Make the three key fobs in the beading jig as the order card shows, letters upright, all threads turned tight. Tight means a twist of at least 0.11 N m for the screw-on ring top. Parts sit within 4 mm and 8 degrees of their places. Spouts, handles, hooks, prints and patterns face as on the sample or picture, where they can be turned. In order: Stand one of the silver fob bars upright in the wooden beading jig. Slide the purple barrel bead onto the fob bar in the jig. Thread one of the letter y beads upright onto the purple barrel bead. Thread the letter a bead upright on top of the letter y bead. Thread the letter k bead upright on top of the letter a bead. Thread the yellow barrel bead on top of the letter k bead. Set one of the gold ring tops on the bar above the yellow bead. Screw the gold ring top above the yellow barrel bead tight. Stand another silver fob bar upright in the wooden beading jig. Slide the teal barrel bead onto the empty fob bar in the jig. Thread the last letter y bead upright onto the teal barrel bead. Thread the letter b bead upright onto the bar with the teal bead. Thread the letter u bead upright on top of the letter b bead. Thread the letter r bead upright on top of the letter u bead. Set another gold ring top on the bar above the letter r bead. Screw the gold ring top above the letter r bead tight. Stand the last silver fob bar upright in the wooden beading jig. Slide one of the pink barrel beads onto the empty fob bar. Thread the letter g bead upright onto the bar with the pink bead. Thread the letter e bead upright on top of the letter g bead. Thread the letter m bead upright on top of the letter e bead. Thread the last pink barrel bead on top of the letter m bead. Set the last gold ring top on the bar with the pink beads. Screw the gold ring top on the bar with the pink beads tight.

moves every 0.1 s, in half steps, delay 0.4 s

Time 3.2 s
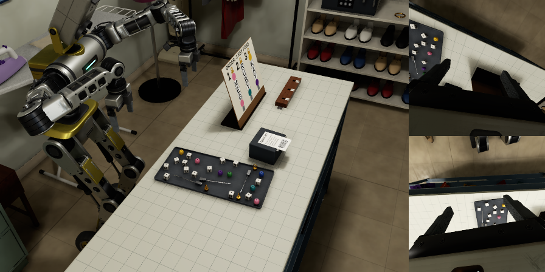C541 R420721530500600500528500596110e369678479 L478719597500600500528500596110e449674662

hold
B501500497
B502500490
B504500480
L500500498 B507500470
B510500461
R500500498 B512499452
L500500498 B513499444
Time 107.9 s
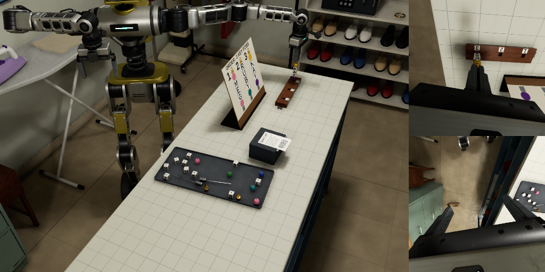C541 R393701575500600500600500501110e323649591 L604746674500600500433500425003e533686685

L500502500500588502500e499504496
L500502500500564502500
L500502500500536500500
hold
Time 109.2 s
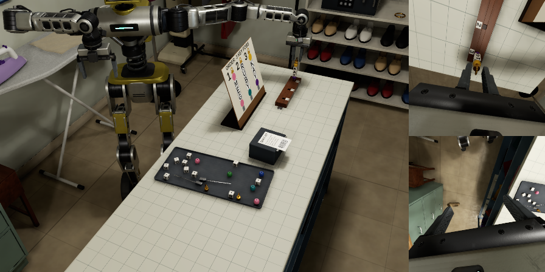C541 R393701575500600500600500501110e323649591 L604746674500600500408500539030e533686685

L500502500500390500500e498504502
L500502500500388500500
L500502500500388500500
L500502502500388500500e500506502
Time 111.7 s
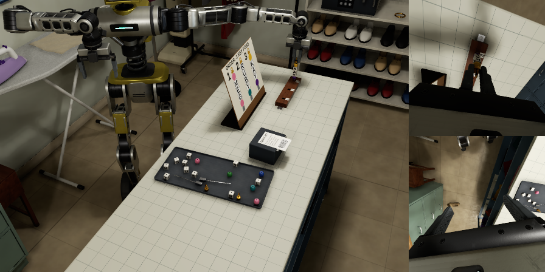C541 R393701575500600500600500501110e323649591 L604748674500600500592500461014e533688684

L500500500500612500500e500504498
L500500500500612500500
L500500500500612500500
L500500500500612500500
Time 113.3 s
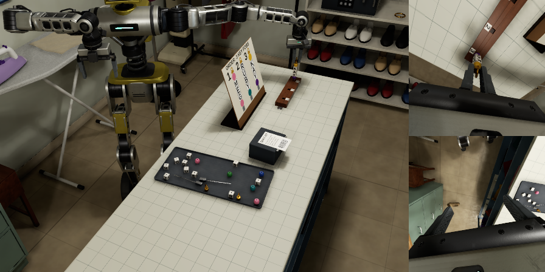C541 R393701575500600500600500501110e323649591 L604748674500600500402500517014e533687684

hold
hold
L500500500500454500500
L500500500500408500500
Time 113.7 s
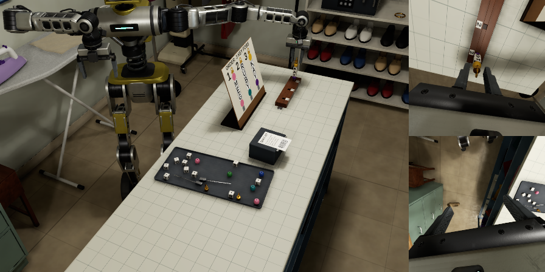C541 R393701575500600500600500501110e323649591 L604748674500600500408500539030e533687684

L500500500500390500500e498504502
L500500500500388500500
L500500500500388500500
L500500500500388500500
L500500500500388500500e500506500
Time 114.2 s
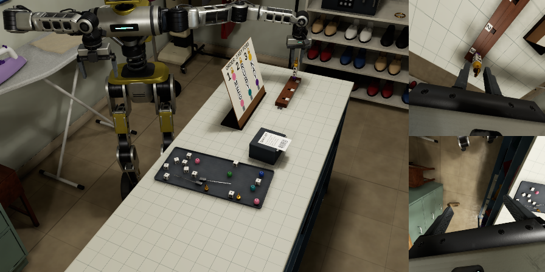C541 R393701575500600500600500501110e323649591 L604748674500600500400500496030e533686684

L500500500500388500500
L500500500500386500500
L500500500500388500500
L500500500500388500500e498508500
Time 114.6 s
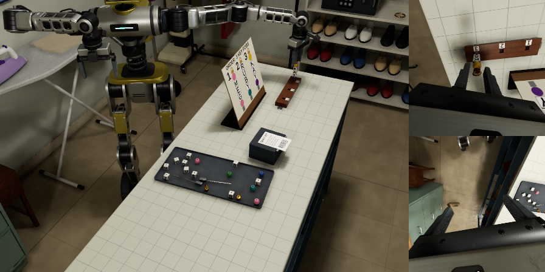C541 R393701575500600500600500501110e323649591 L604748674500600500436500423030e533687684

L500500500500388500500
L500500500500388500500
L500500500500390500500
L500500500500398500500
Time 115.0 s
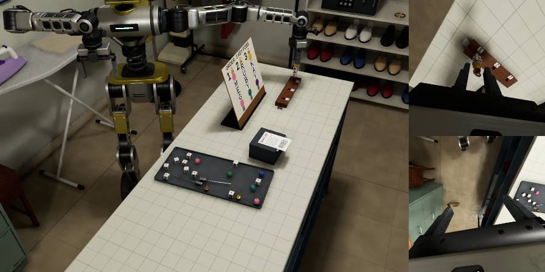C541 R393701575500600500600500501110e323649591 L604748674500600500514500401030e533687684

L500500500500414500500
L500500500500448500500
hold
hold
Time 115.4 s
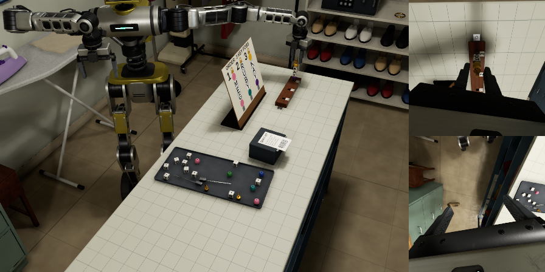C541 R393701575500600500600500501110e323649591 L604748674500600500582500443030e533688684

L500500500500500500479
hold
hold
hold
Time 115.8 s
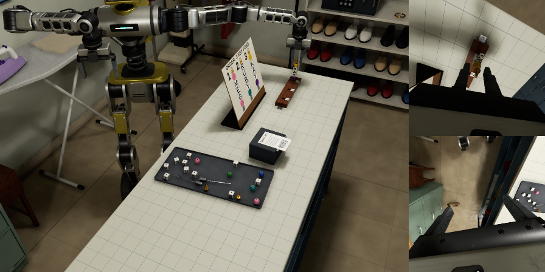C541 R393701575500600500600500501110e323649591 L604748674500600500596500472030e533687684

L500500500500508500500
L500500500500546500500e502506498
L500500500500588500500
L500500500500608500500
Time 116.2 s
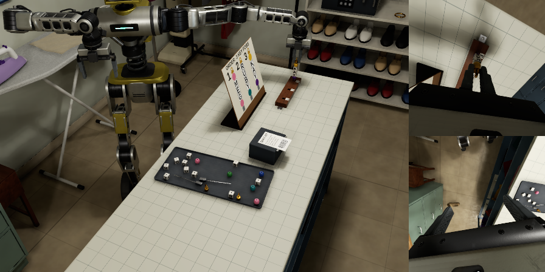C541 R393701575500600500600500501110e323649591 L604748674500600500596500472014e533687684

L500500500500612500500
L500500500500612500500e502502498
L500500500500612500500
L500500500500612500500
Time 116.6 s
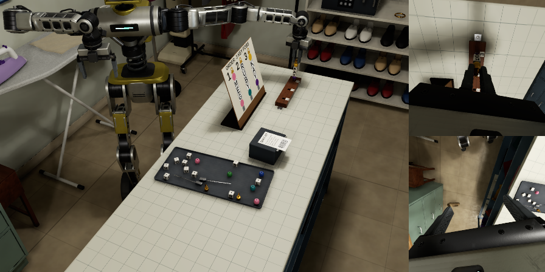C541 R393701575500600500600500501110e323649591 L604748674500600500575500434014e533688684

L500500500500612500500
L500500500500612500500
L500500500500612500500e498504500
L500500500500614500500
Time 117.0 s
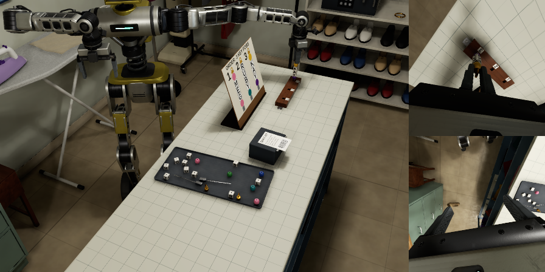C541 R393701575500600500600500501110e323649591 L604748674500600500501500400014e533688684

L498500500500612500500
L498500500500612500500
L500500500500610500500
L500500500500602500500e502504498
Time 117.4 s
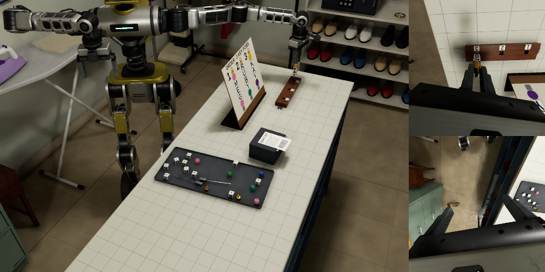C541 R394701575500600500600500501110e323649591 L604748674500600500426500432014e533687684

L500500500500586500516
L500500500500552500500
hold
hold
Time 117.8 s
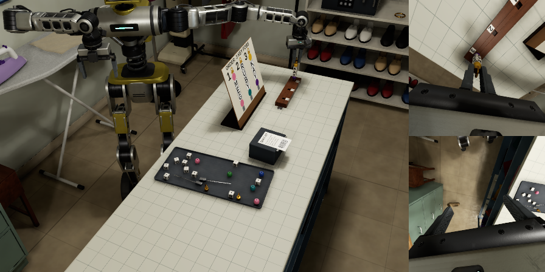C541 R393701575500600500600500501110e323649591 L604748674500600500400500508014e533686684

L500500500500500500500
hold
hold
L500500502500454500500
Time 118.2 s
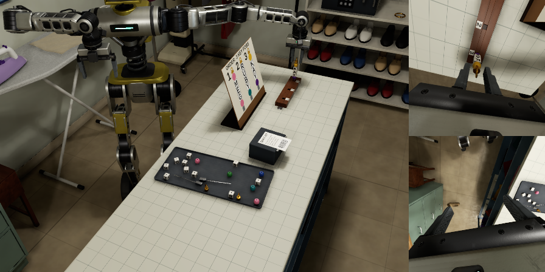C541 R393701575500600500600500501110e323649591 L604748674500600500408500539030e533687684

L500500502500406500500
L500500500500388500500e500504500
L500500498500388500500
L500500500500388500500
L500500500500388500500
L500500500500388500500e502504498
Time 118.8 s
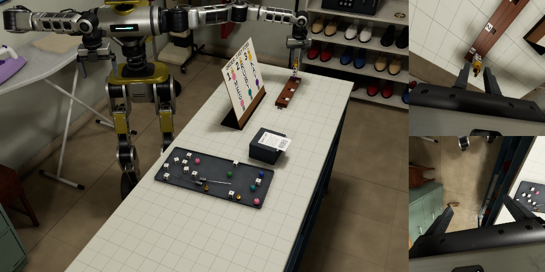C541 R393701575500600500600500501110e323649591 L604748674500600500400500496030e533687684

L500500500500388500500
L500500500500388500500
L500500500500388500500
L500500500500388500500e498506500
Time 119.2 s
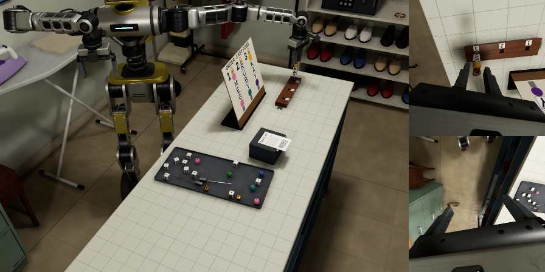C541 R393701575500600500600500501110e323649591 L604748674500600500436500423030e533687684

L500500500500388500500
L500500500500388500500
L500500500500390500500
L500500500500396500500e498508500
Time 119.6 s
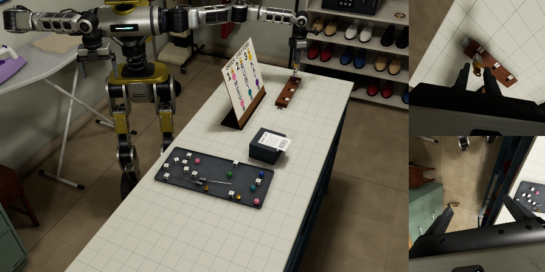C541 R393701575500600500600500501110e323649591 L604748674500600500514500401030e533687684

L500500500500410500500
L500500500500444500500
hold
hold
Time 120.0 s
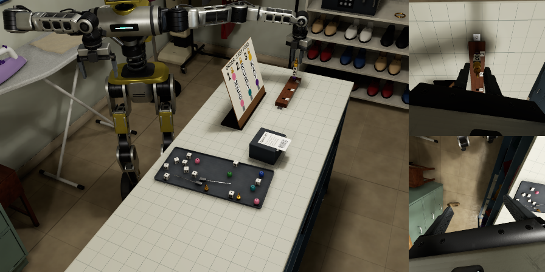C541 R393701575500600500600500501110e323649591 L604748674500600500582500443030e533687684

L500500500500500500479
hold
hold
hold
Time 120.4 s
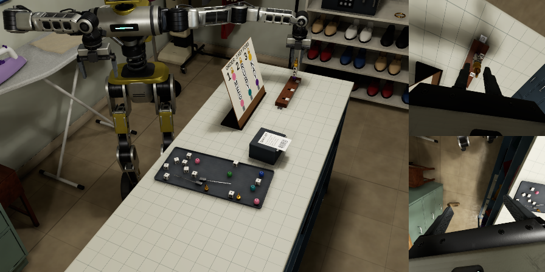C541 R393701575500600500600500501110e323649591 L604748674500600500597500474030e533688684

L500500500500508500500
L500500500500548500500
L500500500500588500500
L500500500500608500500
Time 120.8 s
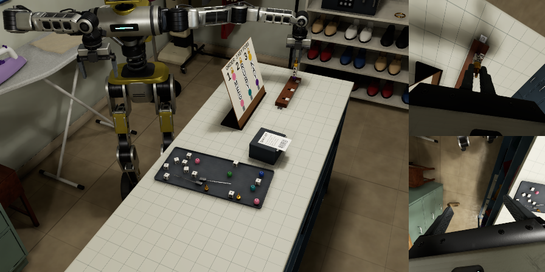C541 R393701575500600500600500501110e323649591 L604748674500600500597500474014e533688684

L500500500500612500500
L500500500500612500500e502502498
L500500500500612500500
L500500500500612500500
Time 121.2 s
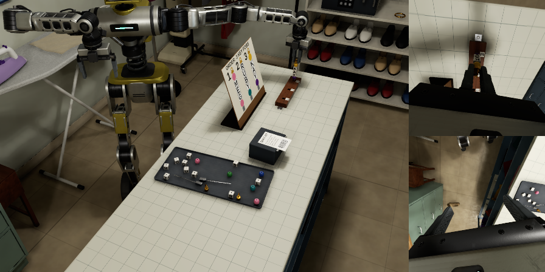C541 R393701575500600500600500501110e323649591 L604748674500600500576500435014e533688684

L500500500500612500500
L500500500500612500500e502500498
L500500500500612500500
L500500500500612500500
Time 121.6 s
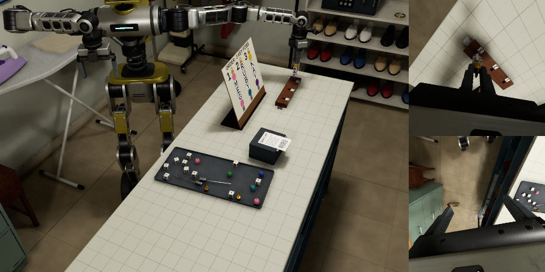C541 R394701575500600500600500501110e323649591 L604748674500600500503500400014e533688684

L498500500500612500500e502502500
L500500500500614500500
L500500500500612500500
L500500500500604500500
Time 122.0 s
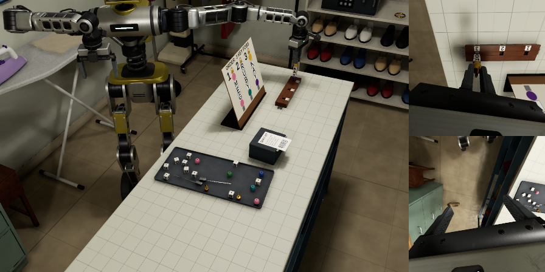C541 R393701575500600500600500501110e323649591 L604748674500600500428500431014e533687684

L500500500500590500516
L500500500500554500500e502504498
L500500500500520500500
hold
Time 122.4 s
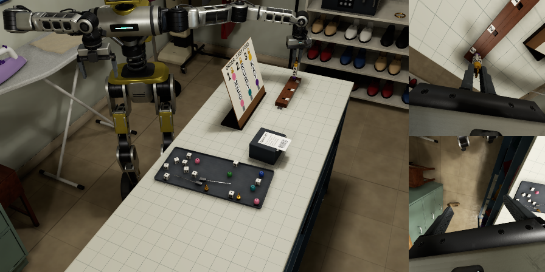C541 R393701575500600500600500501110e323649591 L604748674500600500400500507014e533687684

hold
hold
hold
hold
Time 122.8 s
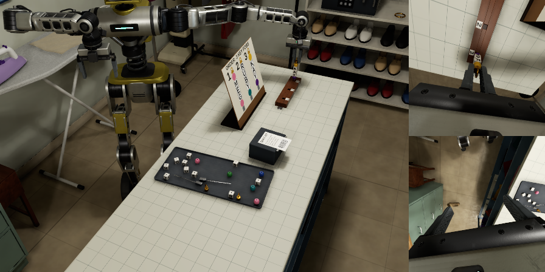C541 R393701575500600500600500501110e323649591 L604748674500600500408500539014e533687684

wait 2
L500498500500454500500
L500500500500408500500
L500500500500392500500e500506500
L500500500500392502500
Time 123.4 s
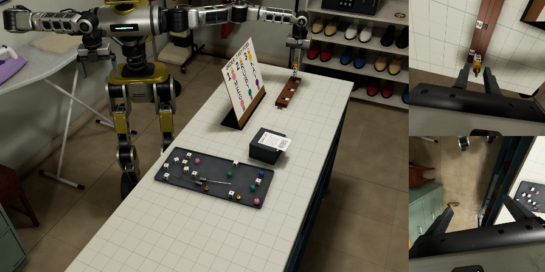C541 R393701575500600500600500501110e323649591 L604748674500600500408500539030e533687684

L500500500500390500500
L500500500500390500500
L500500500500390500500
L500500500500390500500e500506500
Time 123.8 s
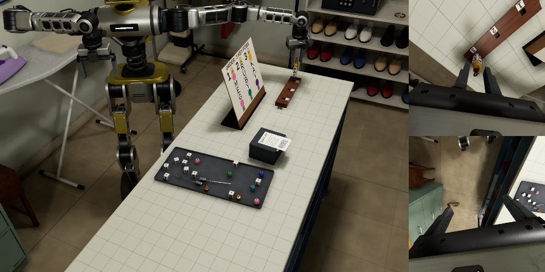C541 R393701575500600500600500501110e323649591 L604748674500600500403500477030e533687684

L500500500500392500500
L500500500500390500500
L500500500500390500500
L500500500500390500500
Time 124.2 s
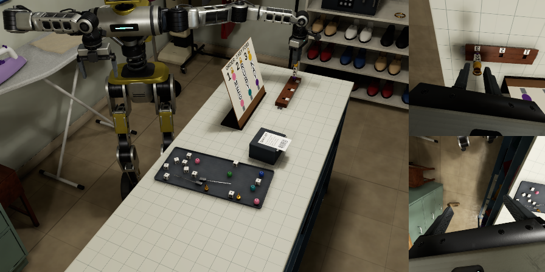C541 R393701575500600500600500501110e323649591 L604748674500600500451500413030e533687684

L500500500500390500500e500506500
L500500500500394500500
L500500500500414500500
L500500500500436500500
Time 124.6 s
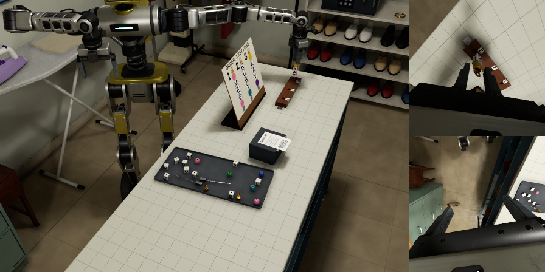C541 R393701575500600500600500501110e323648591 L604748674500600500530500405030e533687684

L500500500500466500500
L500500500500488500500
hold
L500500500500500500479
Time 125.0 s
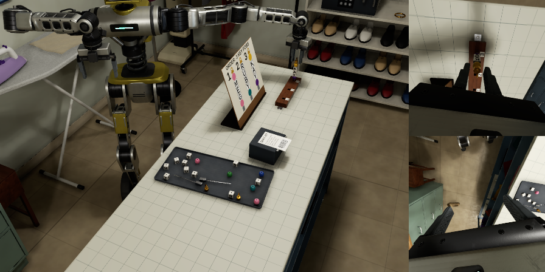C541 R393701575500600500600500501110e323649591 L604748674500600500584500446030e533688684

hold
hold
hold
L500500500500508500500
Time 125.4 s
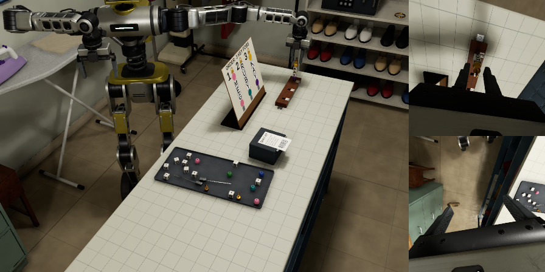C541 R393701575500600500600500501110e323649591 L604748674500600500590500456030e533688684

L500500500500546500500
L500500500500586500500e502504498
L500500500500606500500
L500500500500610500500
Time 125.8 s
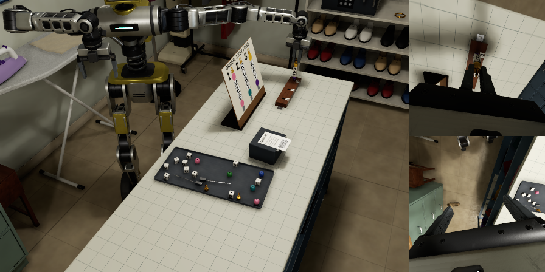C541 R393701575500600500600500501110e323649591 L604748674500600500589500455014e533688684

L500500500500610500500
L500500500500610500500
L498500500500610500500e502500500
L498500500500610500500
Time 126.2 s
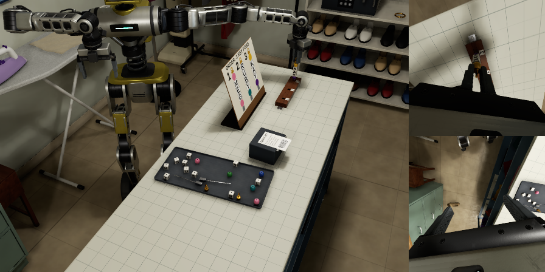C541 R393701575500600500600500501110e323649591 L604748674500600500545500411014e533688684

L500500500500610500500
L500500500500610500500e500502498
L500500500500608500500
L500500500500608500500
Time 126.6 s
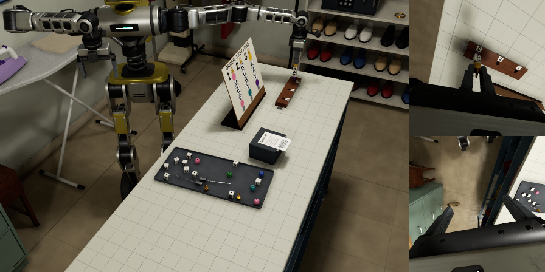C541 R393701575500600500600500501110e323649591 L604748674500600500466500406014e533687684

L500500500500610500500
L500500500500606500500e502502498
L500500500500588500500
L500500500500564500516
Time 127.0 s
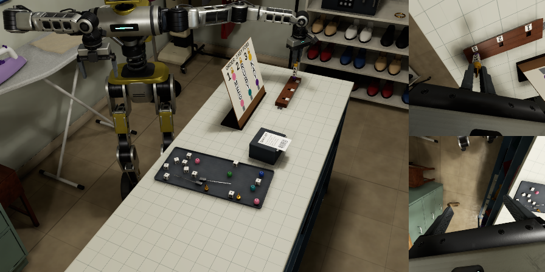C541 R394701575500600500600500501110e323648591 L604748674500600500408500460014e533687684

L500500500500536500500
hold
hold
hold
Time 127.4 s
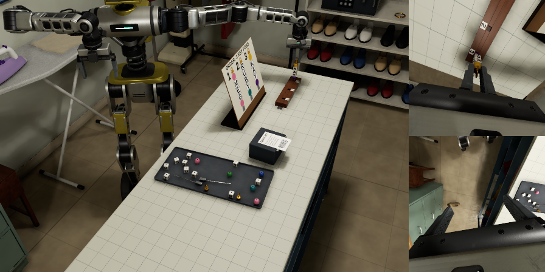C541 R393701575500600500600500501110e323649591 L604748674500600500404500530015e533687684

hold
L500500500500452500500
L500500500500406500500
L500500500500390500500e500506500
L500500500500390500500
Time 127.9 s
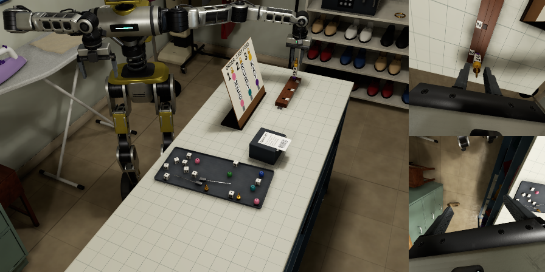C541 R393701575500600500600500501110e323649591 L604748674500600500408500539030e533687684

L500500500500388500500
L500500500500388500500
L500500500500388500500e500504500
L500500500500388500500
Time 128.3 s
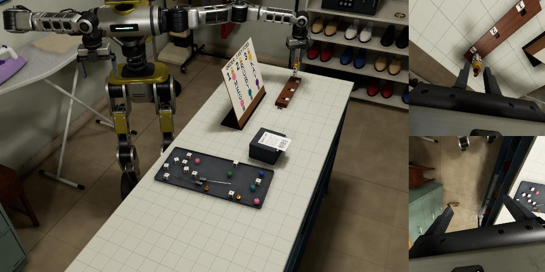C541 R393701575500600500600500501110e323649591 L604748674500600500403500476030e533687684

L500500500500388500500
L500500500500388500500
L500500500500388500500e502506498
L500500500500388500500
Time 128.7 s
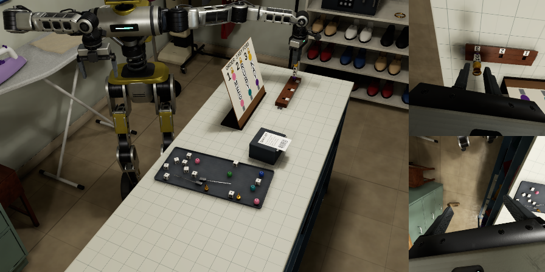C541 R393701575500600500600500501110e323649591 L604748674500600500453500412030e533687684

L500500500500386500500
L500500500500388500500
L500500500500392500500e502506498
L500500500500402500500
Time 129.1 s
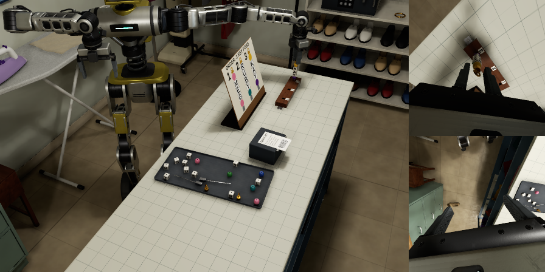C541 R393701575500600500600500501110e323649591 L604748674500600500534500406030e533687684

L500500500500438500500
hold
L500500500500496500500
L500500500500500500479
